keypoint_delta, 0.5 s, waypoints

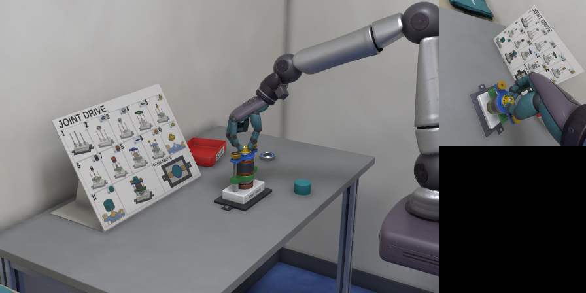R 66 597 1611, 0 100 0, -100 0 -4, 12, tips 15 32 124, 23 58 125, 6 60 124, -10 40 63, -21 40 57. Base. Camera 749, 0 35 94, 100 0 0

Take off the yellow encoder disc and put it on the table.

R511470495486500500510500500t500505499i500496500m500496500r500501496l500502497 B500500500
